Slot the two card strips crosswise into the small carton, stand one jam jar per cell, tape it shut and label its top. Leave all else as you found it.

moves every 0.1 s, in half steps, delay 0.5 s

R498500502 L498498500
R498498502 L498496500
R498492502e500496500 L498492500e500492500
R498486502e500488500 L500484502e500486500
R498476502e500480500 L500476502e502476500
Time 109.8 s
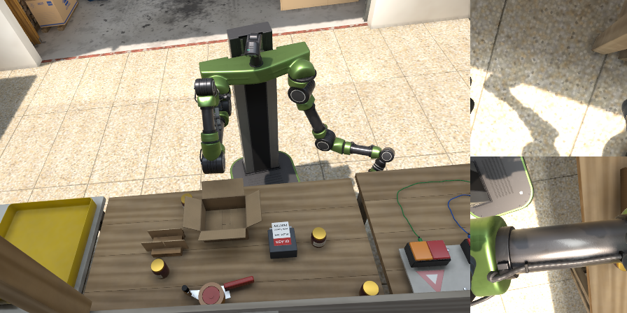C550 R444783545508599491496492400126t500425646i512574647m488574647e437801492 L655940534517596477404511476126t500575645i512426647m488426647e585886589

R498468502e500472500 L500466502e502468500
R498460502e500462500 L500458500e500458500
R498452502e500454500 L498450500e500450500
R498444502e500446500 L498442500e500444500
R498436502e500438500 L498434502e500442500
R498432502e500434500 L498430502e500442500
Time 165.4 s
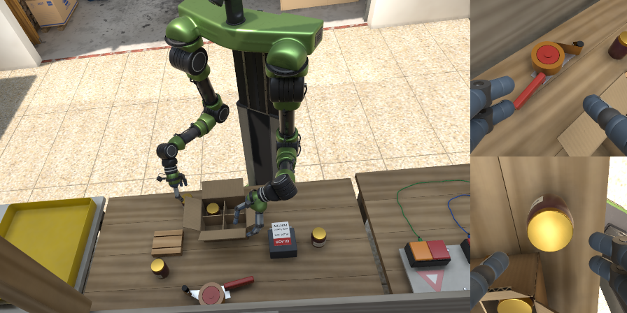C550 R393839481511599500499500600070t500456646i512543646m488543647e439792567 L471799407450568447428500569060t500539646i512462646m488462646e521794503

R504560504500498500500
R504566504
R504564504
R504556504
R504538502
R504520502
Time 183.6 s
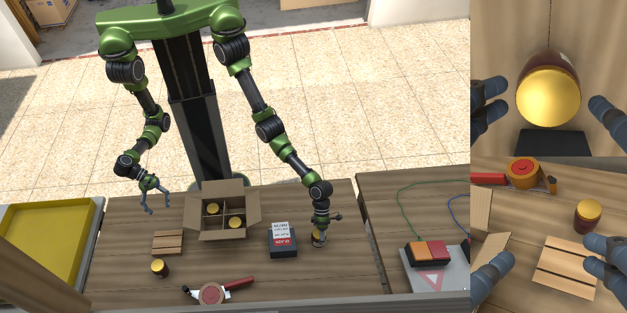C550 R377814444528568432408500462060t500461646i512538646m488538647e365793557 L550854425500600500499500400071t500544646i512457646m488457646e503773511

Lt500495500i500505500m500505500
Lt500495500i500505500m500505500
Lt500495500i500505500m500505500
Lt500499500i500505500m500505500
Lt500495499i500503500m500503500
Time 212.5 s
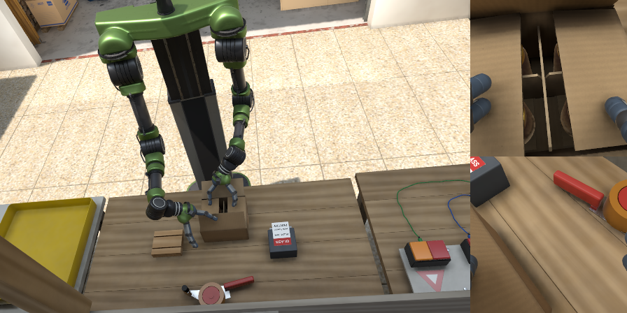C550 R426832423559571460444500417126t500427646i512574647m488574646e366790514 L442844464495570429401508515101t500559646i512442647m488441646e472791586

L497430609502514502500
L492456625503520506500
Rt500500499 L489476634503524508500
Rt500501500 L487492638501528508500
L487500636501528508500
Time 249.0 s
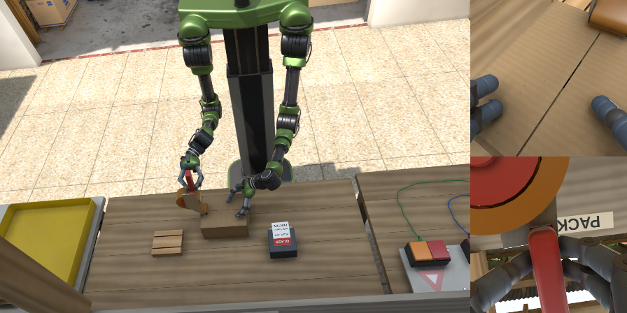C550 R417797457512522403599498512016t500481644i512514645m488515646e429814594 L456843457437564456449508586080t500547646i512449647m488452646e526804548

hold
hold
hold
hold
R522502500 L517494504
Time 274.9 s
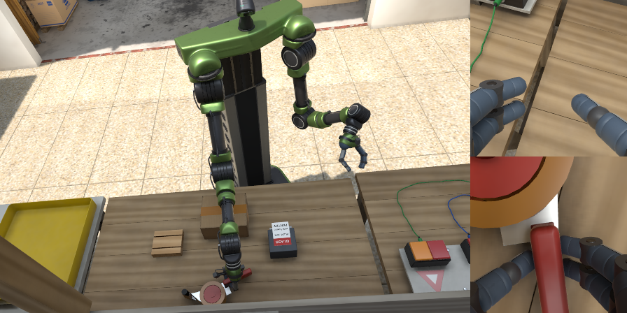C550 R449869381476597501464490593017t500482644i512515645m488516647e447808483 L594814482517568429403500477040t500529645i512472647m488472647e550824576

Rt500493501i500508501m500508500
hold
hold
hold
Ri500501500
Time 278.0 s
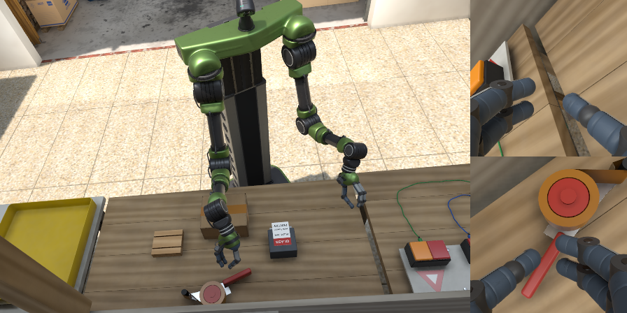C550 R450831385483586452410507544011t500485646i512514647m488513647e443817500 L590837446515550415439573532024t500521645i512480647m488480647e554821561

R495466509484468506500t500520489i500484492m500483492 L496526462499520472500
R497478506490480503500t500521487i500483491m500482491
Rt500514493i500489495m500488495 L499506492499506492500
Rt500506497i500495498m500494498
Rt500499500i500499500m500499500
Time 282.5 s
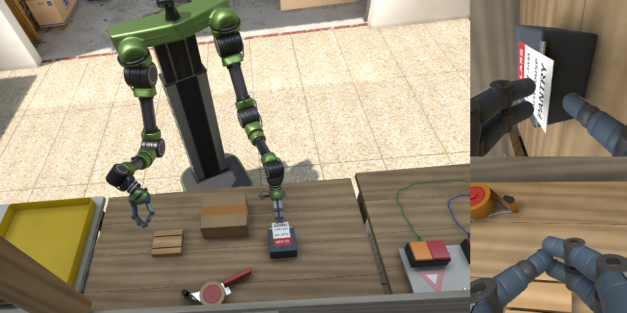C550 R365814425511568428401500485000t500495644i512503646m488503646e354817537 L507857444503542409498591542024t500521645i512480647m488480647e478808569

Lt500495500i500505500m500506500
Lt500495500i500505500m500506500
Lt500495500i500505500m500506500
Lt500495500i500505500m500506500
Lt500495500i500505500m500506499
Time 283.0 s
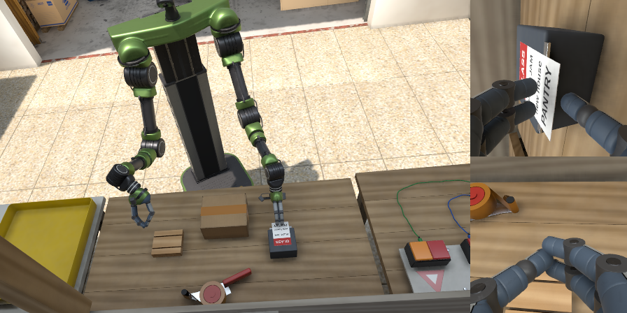C550 R365814425511568428401500485000t500495644i512503646m488503646e354817537 L507857442503542409499591542019t500519646i512483647m488483647e478806567

Rt500502500 Lt500495500i500505500
Lt500499500i500501500m500502499
Rm500498500 Lt500495497i500503498m500506497
Rt500501499 Lt500491495i500506497m500509496
Rt500501500i500499500 Lt500488494i500509496m500511495
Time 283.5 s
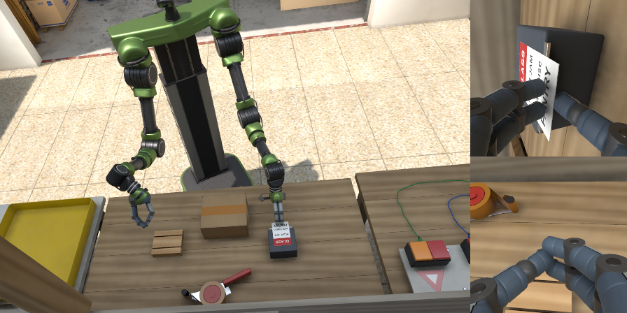C550 R365814425511568428401500485000t500495644i512503646m488503646e354817537 L507857442503542409498591542004t500511646i512490647m488491647e478806567

Rm500499499 Lm500511495
hold
Rt500501500
hold
R507498505500498500500 L501498508m500511495
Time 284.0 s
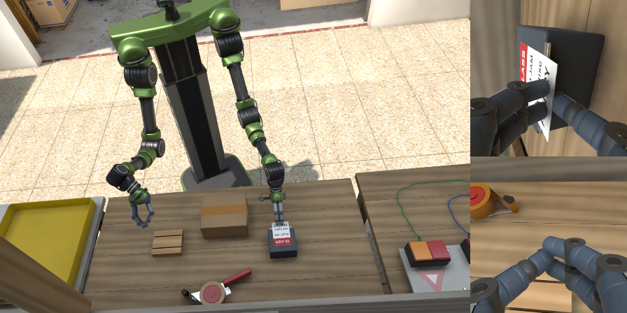C550 R365814425511568428401500485000t500496645i512504646m488503647e354817537 L507857442503542409499591542000t500508645i512493646m488493647e478806567

R524502518498492498500m500499500 L500490524
R547506532496484498500 L500482542
R575512549492476497500 L502472562
R599514565490470497500 L501460570
R613516571489464495500 L501448570
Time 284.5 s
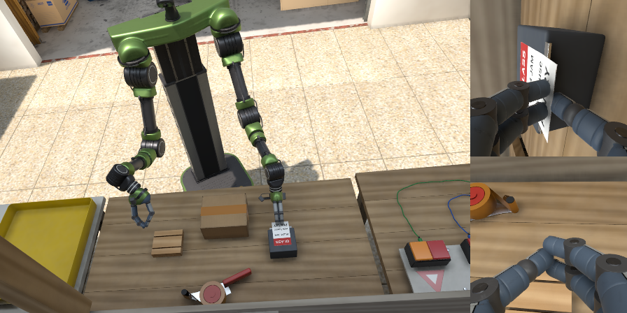C550 R365814425511568428401500485000t500496645i512504647m488504646e354817537 L507857442503542409499591542000t500508645i512493646m488493647e478806567

R620520573489462495500 L492436565500504500500t500492496i500510495
R620522573489460495500 L477422552500518500500
R620522573489460495500 L457412536500532500500
R620520573489460495500 L442406520498546500500
R620520573489460493500 L433410509498554500500
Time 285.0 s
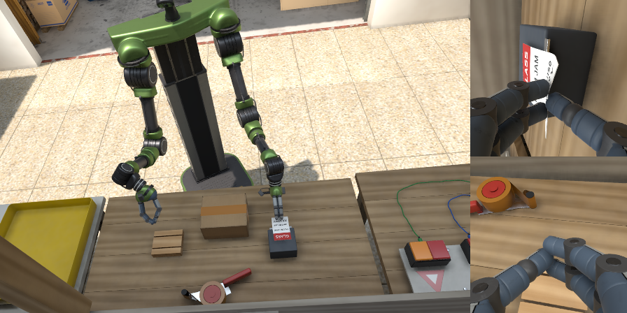C550 R375815431520565427403501474000t500496645i512504647m488504647e357819543 L507853449503542410499591542000t500506644i512493646m488494646e477811574

R618520573489462493500 L430420503498556500500
R609520568491464495500 L430434499500558500500
R590516557493470495500 L430454499500558500500
R569510544496476496500 L428470499500558500500
R541506526 L428484499500558500500
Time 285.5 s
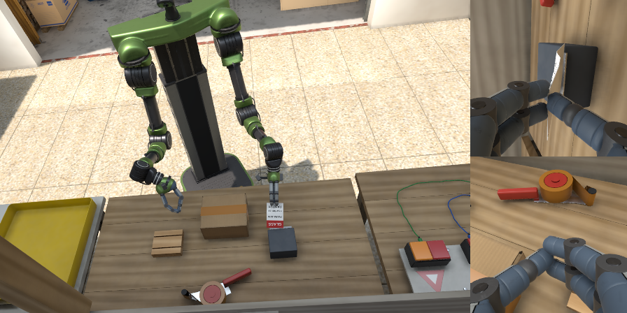C550 R399820445541559431414501450000t500496645i512504647m488504647e361822553 L501838459491543410504590542000t500506644i512493646m488495646e475815581

L425490497500558500500
L425496497500558500500
L425496497500558502500
L427498497500558502500
L427498497500558500500
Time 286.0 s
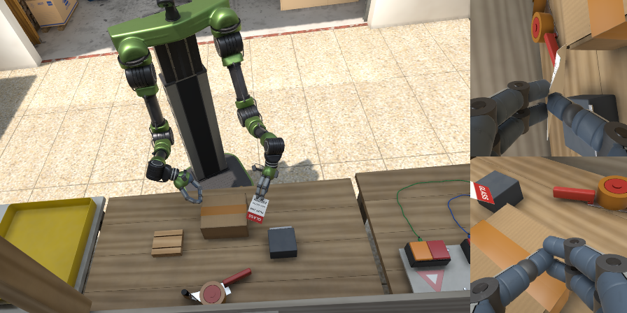C550 R420823457558554439427500432000t500496645i512504647m488504647e363823560 L487827459458543420520590538000t500506644i512493646m488495646e478811575

L425498497500558500500
L425498497500556500500
L425498497500556500500
L425496495500556500500
L427496495500556500500
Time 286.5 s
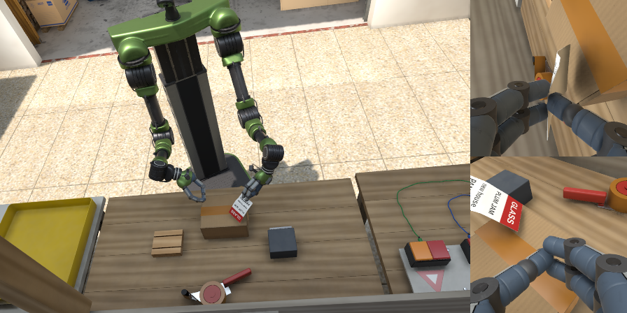C550 R422824459560553440429500429000t500496645i512504647m488504647e363823560 L471826458430542443533591527000t500506644i512493646m488495646e478805566

L433496496500550500500
L444498499500542500500
L460498500500530500500
L476498502498518500500
hold
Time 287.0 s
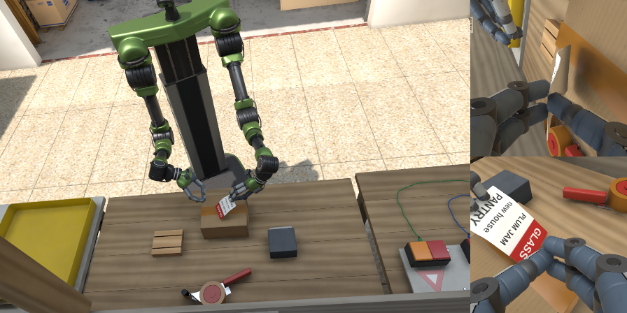C550 R422824458560553440429500429000t500496645i512504647m488504647e363823560 L456826458413542474540591512000t500506644i512493646m488495646e477796554

R500498504498500500500 L496498504t500492497i500510495
hold
hold
R500498502
hold
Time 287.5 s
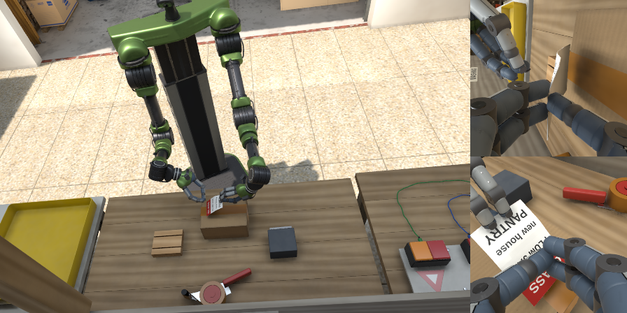C550 R422824458560553440429500429000t500496645i512504647m488504647e363823560 L445826457409542499542591501000t500506644i512493646m488495646e474784543

hold
hold
hold
hold
hold
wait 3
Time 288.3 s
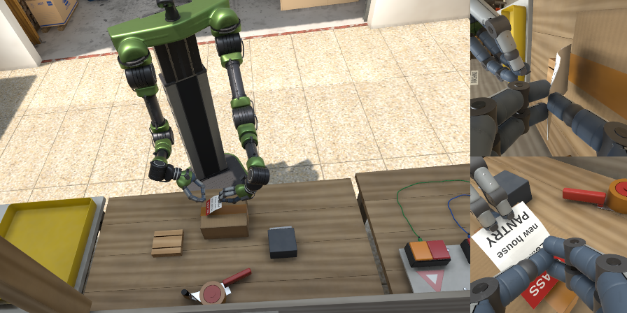C550 R422824458560553440429500429000t500496645i512504647m488504647e363824560 L445826457409542500542591500000t500507644i512494646m488495646e474784543

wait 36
Lt500493497i500511494m500510495
hold
hold
hold
hold
hold
hold
hold
hold
hold
hold
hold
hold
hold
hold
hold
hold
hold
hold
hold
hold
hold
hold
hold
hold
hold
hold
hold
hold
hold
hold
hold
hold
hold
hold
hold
L506512501500500496500
R502500502 L514526501501500494500
R514510503 L518538500501500492500
R530522501 L520540500501500490500
R544532502 L520538502499500488500
R550538501 L520536502499500486500
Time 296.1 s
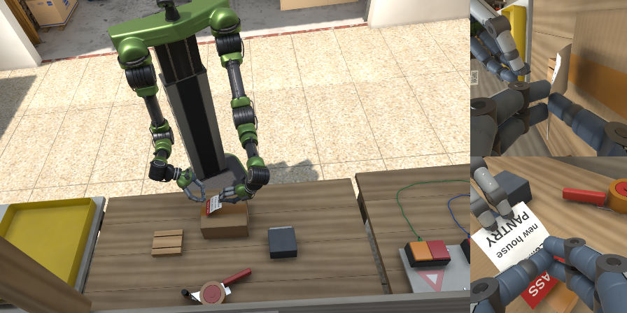C550 R422824458560553440429500429000t500496645i512504647m488504647e363824560 L445826457409542500542591500000t500507644i512494645m488495646e474784543

R552540501 L520534504499500486500
R550542501 L518534504500500484500
R544540502 L517530504500500484500
R538540502 L516528502500500484500
R532538503 L510520503
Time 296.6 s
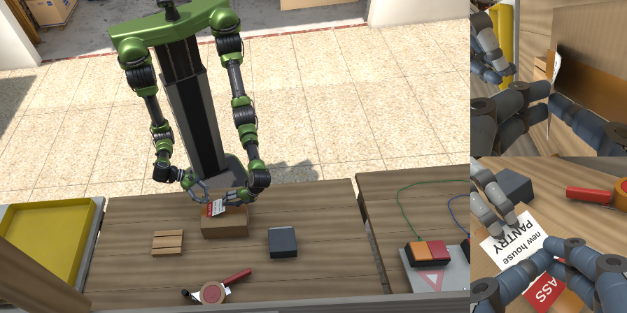C550 R427827458560553440429500429000t500496645i512504647m488504647e363824560 L448833457412547500547588500000t500507644i512494645m488495646e474782542

R528536503
R520532502 L502502504
R514526503
R506524501
R502520502
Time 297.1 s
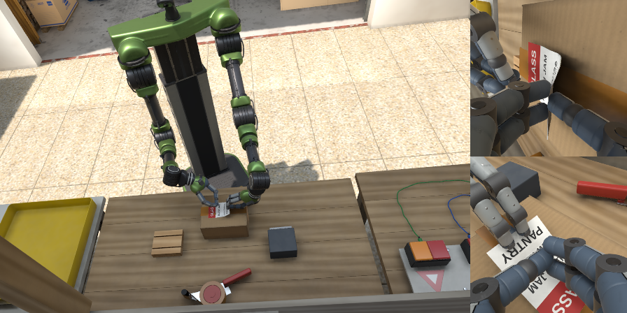C550 R436836458560553440429500429000t500496645i512504647m488504647e365824560 L452840457417556500556583500000t500507644i512494645m488495646e474781541

R500514504
R500508504 Li500510495m500511495
hold
hold
hold
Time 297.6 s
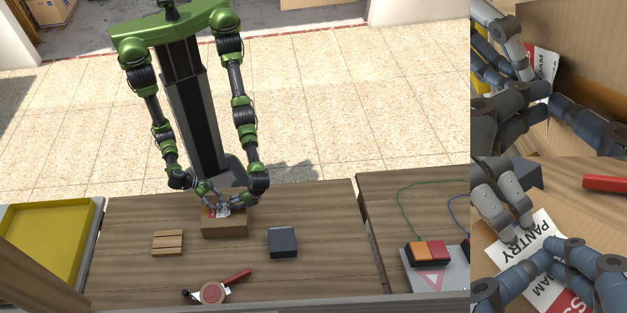C550 R439842458560553440429500429000t500496645i512504647m488504647e365823561 L453841457418558500558582501000t500507644i512494645m488495646e474781541

hold
hold
hold
hold
Li500509496
hold
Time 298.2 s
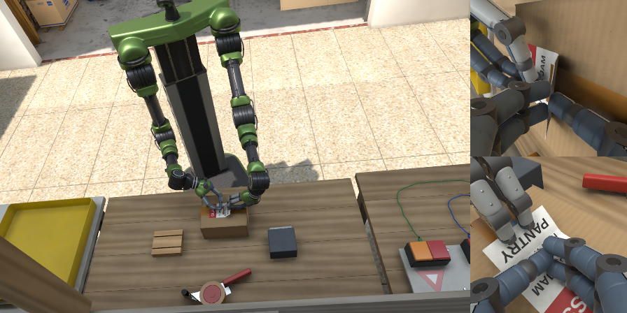C550 R439842458560552439429499429000t500496645i512504647m488504647e365823561 L453841457418558500558582500000t500507644i512495645m488495646e474781541

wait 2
R500508504 L500498502499500494500t500494498i500506497m500508496
R500510504 L500498502499500488500t500498499i500502499m500503499
R500512504 L500496502498500484500t500501500i500499500m500499500
L500496502500500482500t500502500i500498500m500498500
L500498502500500480500t500503500i500497500m500497500
L500498502500500480500t500504500i500495500m500495500
L498498502498500480500t500509500i500492501m500490500
R500510504 L498498502498500482500t500510500i500492501
L500498502500500482500t500509500
L502498502500500484500t500506500
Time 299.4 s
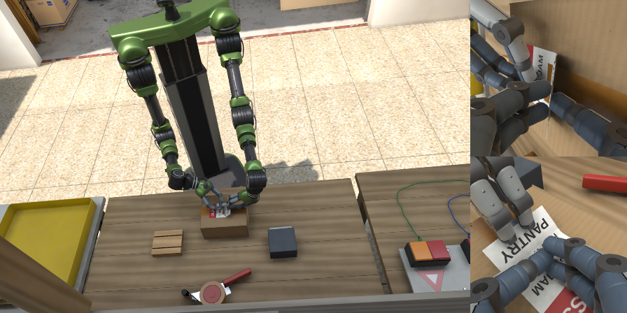C550 R439843458560552439429499429000t500496645i512504647m488504647e365823561 L453841457423563500563577500000t500509645i512494645m488494646e472783542

L504498502501500488500
L508498501i500499500
L512498501
L514498503t500500501
L516498502t500499501
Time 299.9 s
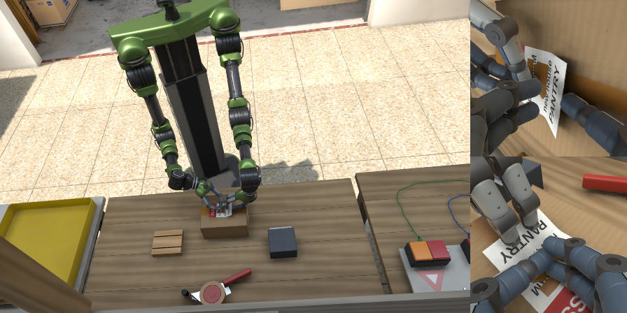C550 R439843458560552439429499429000t500496645i512504647m488503646e365824561 L452841457432573500573568500019t500520645i512485646m488484646e469785543

L512500503t500496500
L510500503
L510498501
Lt500498500
hold
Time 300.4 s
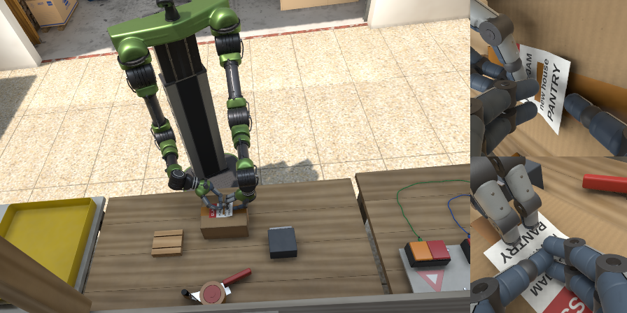C550 R439843458560552439429500429000t500495645i512504647m488503646e365823561 L454841457436577500577564500023t500523645i512483646m488483646e468785543

hold
hold
hold
Rm500501500
hold
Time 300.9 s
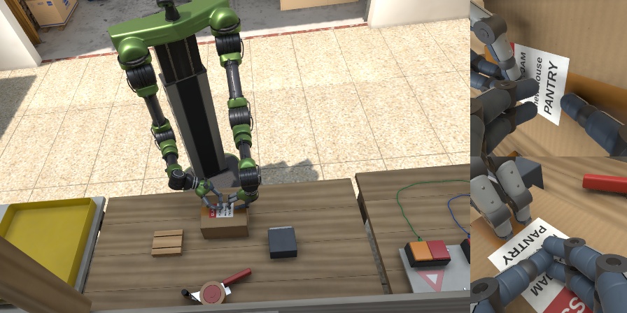C550 R439843458560552439429499429000t500495645i512504647m488503646e365824561 L456841457436576500576564500019t500519645i512483646m488483646e469784543

Rt500500499
Rt500501499m500499500
Ri500498499
Rt500502499
Ri500498499
Ri500498499
R496510502 L504498502
R482510498 L518496500
R465510493504498502500 L536492500t500504500i500496500m500495500
R449508491 L556484501t500511500i500489500m500489500
R443508494t500502499 L570474501
R453508511t500502499m500502501 L579466502
R471508531 L581462502
R500508538m500502501 L571464503
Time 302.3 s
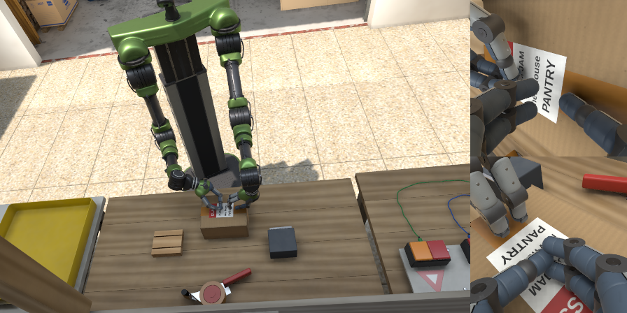C550 R439843458560552439429500429000t500495645i512503646m488502645e365823561 L457841457436576500576564500018t500518645i512483646m488483646e469784543

R526508536t500501499 L557468502
R547510526 L534478503
R560510516504500502500 L518488502
R565510508 L508496501
R569510505t500501500
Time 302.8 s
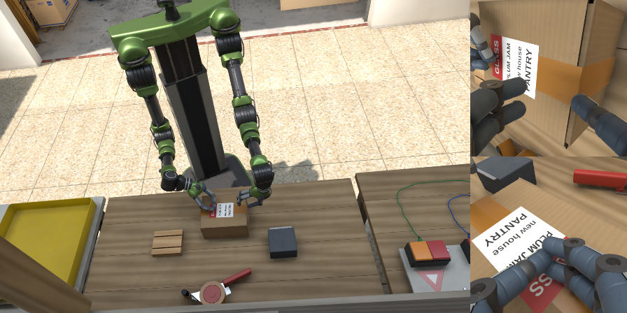C550 R430843458561552440430500429000t500495644i512503646m488503646e364824562 L471835456435576500576565500039t500529646i512472647m488473646e476781542

R567510504
R567510504m500497500
R566510498
R561510490
R542510474m500498500
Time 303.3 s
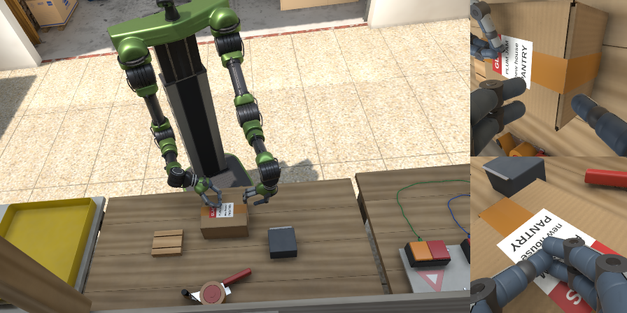C550 R439843462560553440429500429000t500495644i512503646m488505646e364824564 L477832457436576500576564500040t500529646i512472647m488472646e479778541

R520508462
R490508463
R465508471
R446508485
R437508494
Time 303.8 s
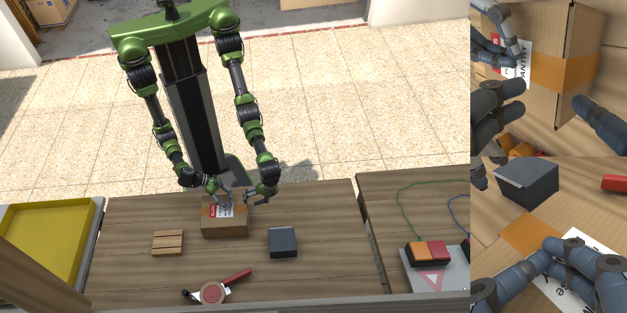C550 R451843461560553441430500429000t500495644i512503646m488503645e367823559 L477832457436577500577564500040t500529646i512472647m488472646e480778541

R436508500m500502501
R440508502t500502499m500502501
R456508502
Rm500502501
hold
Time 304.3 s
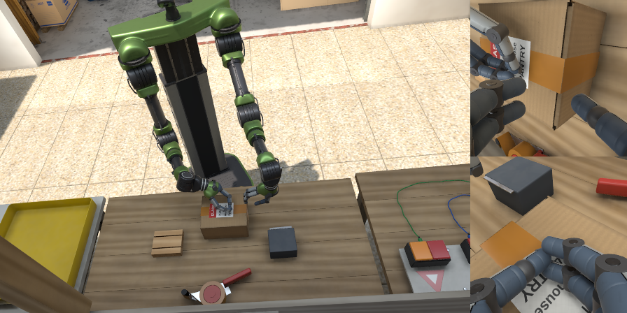C550 R448843455561553441430501429000t500494645i512503646m488500645e369822555 L478832457435576500576565500040t500529646i512472647m488472646e480778541

hold
hold
Rt500501499m500502501
R496494502t500498500i500502501m500505502 L502494502498504498500t500508500i500492500m500492500
R496472502t500485502i500514502m500518503 L510488503495512494500
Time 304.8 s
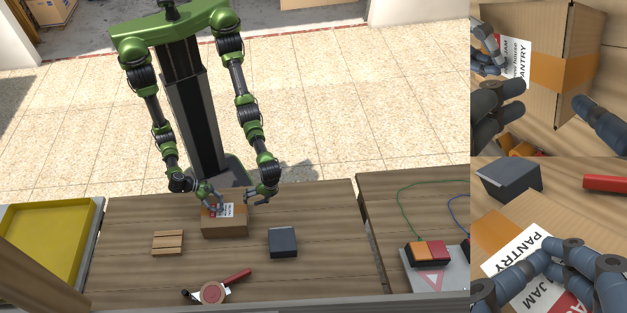C550 R440843455561553441430501429000t500494645i512503646m488501645e366823557 L477832457436576500576564500040t500529646i512472647m488472646e480779541

R484448506502504504500t500476501i500527501m500530502 L521478506493522489500
R467428511505512506500t500471500i500523500m500531500 L529468507490532485500
R446426519509518507500i500522499m500521499 L535460511490538481500
R430432525511524509500 L539456510488542479500
R422438528513526511500t500497500m500504500 L541456510488544479500
R418442528515528511500i500503500 L541458508488544479500
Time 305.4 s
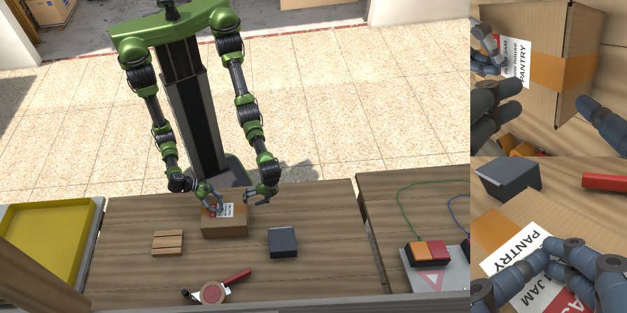C550 R439842455560554441430501429000t500490645i512506647m488506646e366823557 L478832456436577501577564498050t500534646i512467647m488467646e480779541

R416444528515530511500 L541458508490544479500
R416446528515530511500t500501500 L539458508488542479500
R420448526513528511500 L535460509490540481500
R430454523511524511500t500501500m500499500 L531468509490532483500
R448464519509518507500 L523476508493524489500
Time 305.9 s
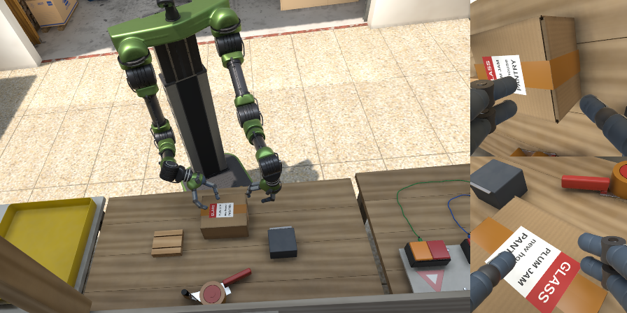C550 R429829458550560438422501437056t500462645i512535647m488536646e364824561 L485825458447585510581553474055t500537646i512465646m488465646e480779541

R469478513
R485490508
hold
hold
hold
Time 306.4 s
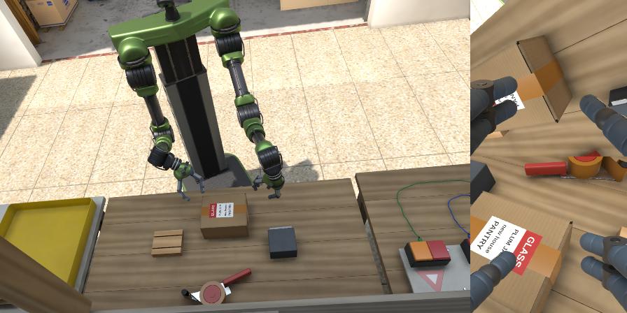C550 R412819463534569436411500454056t500463645i512535647m488536647e363824564 L493817459463592516576539448055t500537646i512465646m488465646e480779541

hold
hold
R502498502
R502500500
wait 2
R500498502
hold
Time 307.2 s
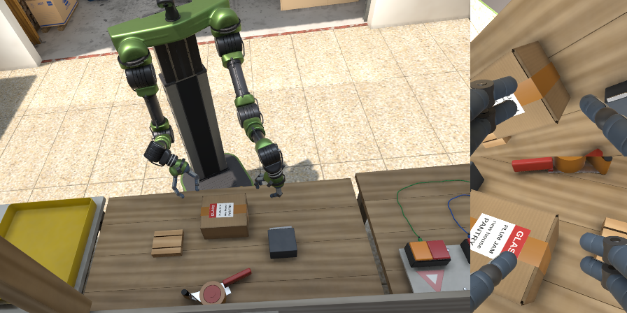C550 R408816464530571436409500458055t500463645i512535647m488535647e363824564 L494816460467593516574537443055t500537646i512465646m488465646e480780542

hold
hold
hold
hold
hold
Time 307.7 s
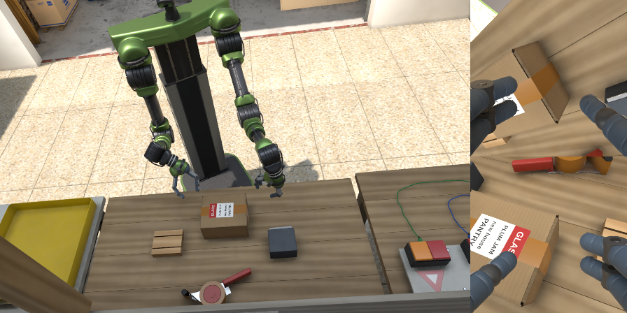C550 R408817464530571436409500458055t500463645i512535647m488535647e363824563 L494816460467593516574537443055t500537646i512465646m488465646e480780542

hold
hold
hold
hold
hold
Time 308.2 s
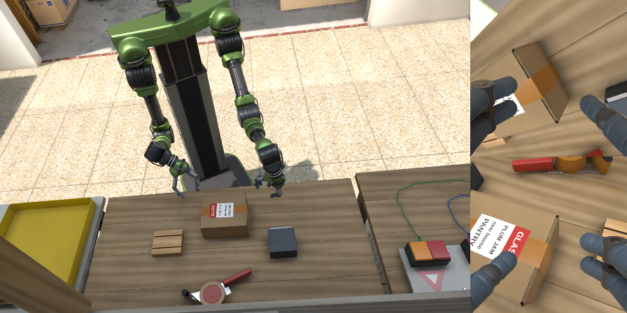C550 R408816464530571436409500458055t500463645i512535647m488535647e363824563 L494816460467593516574537443055t500537646i512465646m488465646e480780542

done
